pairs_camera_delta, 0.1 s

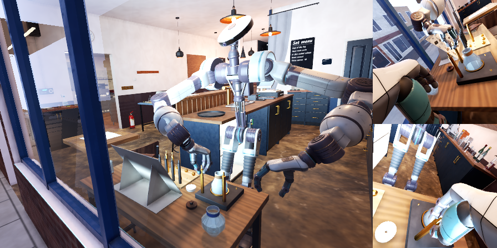R 77 238 1012, 8 97 24, 90 -18 41, 4, tips 18 45 152, 34 70 154, 9 69 153. L 338 261 787, -20 94 27, 96 25 -14, 68, tips 21 -14 153, 34 -102 155, 9 -102 154. Base. Camera 1338, -6 -97 -22

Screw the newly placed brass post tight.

R: position x=+1 y=+2 z=+3 rotation rx=+1.3 ry=+27.1 rz=+5.5 grip=-4 thumb thumb_x=+8 thumb_y=+28 thumb_z=-11 index index_x=-3 index_y=-13 index_z=-6 middle middle_x=-1 middle_y=-10 middle_z=-5 | L: position x=+0 y=-1 z=-1 rotation rx=-0.1 ry=+0.0 rz=+0.0 grip=+1 thumb thumb_x=+0 thumb_y=+0 thumb_z=+0 index index_x=+0 index_y=+0 index_z=+0 | base forward=+0 left=+0 turn_left=+0.0
